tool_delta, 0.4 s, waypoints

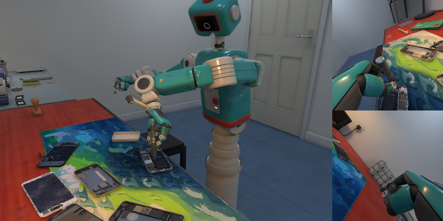R -206 244 985, -55 74 -38, -61 -67 -42, 0, tips 14 29 53, 12 32 82, 4 29 49, -6 27 43, -15 25 40. L -33 276 572, -27 86 -42, -81 3 58, 4, tips 10 -22 83, 10 -42 83, 4 -29 42, -6 -27 38, -14 -27 34. Camera 1108, 0 31 95, 100 1 0

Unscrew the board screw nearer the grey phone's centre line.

R500500500t500500500i500500500m500500500r500500500l500500500 L502500498500500500496t500490497i502511497m500500500r500500500l500500500
